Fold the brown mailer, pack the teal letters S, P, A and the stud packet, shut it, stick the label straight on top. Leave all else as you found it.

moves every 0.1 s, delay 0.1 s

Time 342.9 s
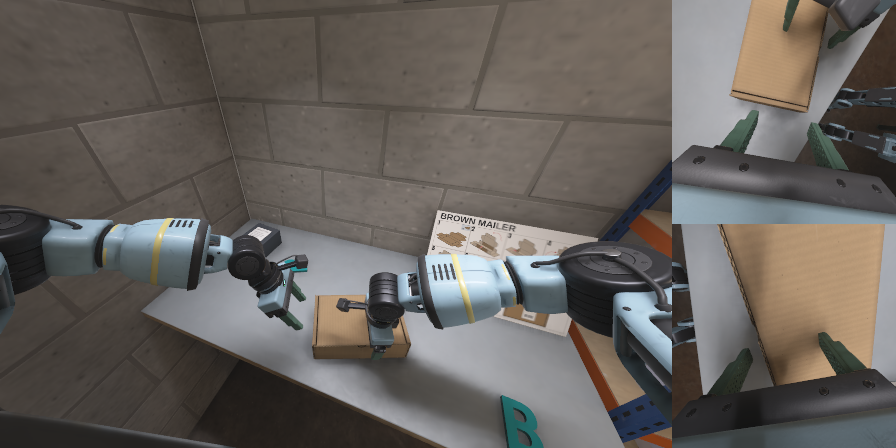C535 R525648328499599515497485599092e591558298 L478628334542591501503500400069e391547303

hold
L500501500
hold
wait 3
R502488498 L488503508503501501500
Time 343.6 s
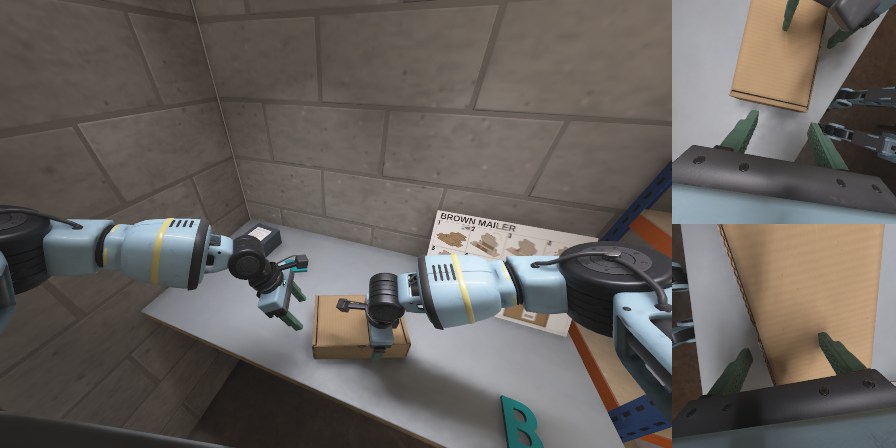C535 R525648328499599515497485599092e591559298 L479628334542591501503500400069e391547303

R505472498 L474504516506503502496e488497492
R512465497 L463503522509504503500
R518471494 L456503526510504504496
R514484496 L453504528510504505500
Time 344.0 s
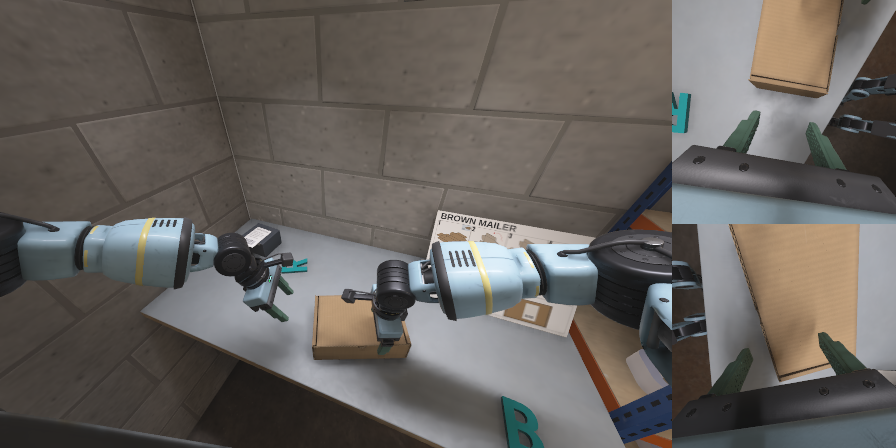C535 R529637326499599514497486599092e595553296 L466629341539592509498510401061e387546299

R505495499 L455505528510504505500e484500486
L464504522508503504500e489499490
L476502515506502503500
R500500500500500499500 L487501508504501502500
